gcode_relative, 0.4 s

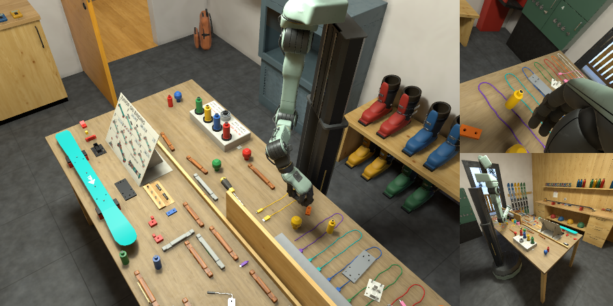R 136 386 994, 2 0 -100, -67 74 -1, 45, tips 19 24 148, 30 88 150, 8 88 150, -13 48 80. Base. Camera 622 1339 2298, -14 -69 -71, -98 19 0

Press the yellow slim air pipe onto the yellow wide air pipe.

G91 G1 X-80.4 Y48.3 Z-24.8 A-0.1 B0.3 C25.4 S45.4
